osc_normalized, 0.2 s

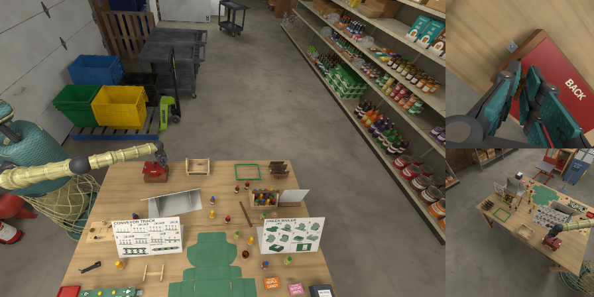R 858 279 176, -1 0 -100, -72 -69 0, 11. Base. Camera 1469 -595 1518, -9 66 -75, 98 20 6

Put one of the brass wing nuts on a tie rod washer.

[0.001, -0.001, -0.009, 0.000, 0.000, 0.000, 0.99, 0.000, 0.000, 0.000]
